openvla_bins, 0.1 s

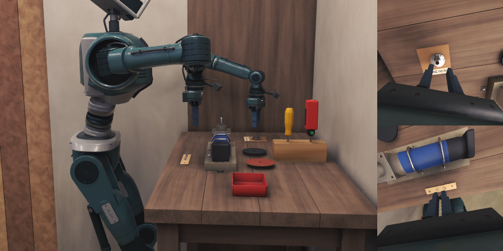R 25 -12 1689, 2 98 20, -8 20 -98, 8. L 300 -6 2057, 0 98 18, -45 16 -88, 32. Base. Camera 448, 0 -98 -18

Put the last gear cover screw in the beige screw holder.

121 145 122 128 128 128 12 128 128 128 128 128 128 74 128 128 128
